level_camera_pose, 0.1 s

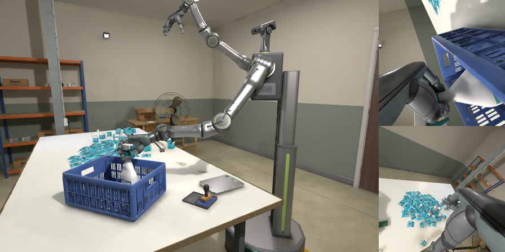R -115 -424 1669, 0 100 0, -97 0 25, 114, tips 18 -13 147, 25 124 148, 5 125 149, -15 125 145, -33 123 122. L -330 337 1038, -39 38 -84, 90 -5 -44, 13, tips 15 -29 147, 23 -61 149, 5 -57 149, -15 -73 144, -34 -75 129. Camera 1310, 0 17 99, 100 0 0
R471394667500600500403500525114t500500500i500500500m500500500r500500500l500500500 L417584510461538416590495456013t500500500i500500500m500500500r500500500l500500500

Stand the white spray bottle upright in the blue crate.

L417584510461539416590495456013t499500500i501500500m500500499r500499500l500499500
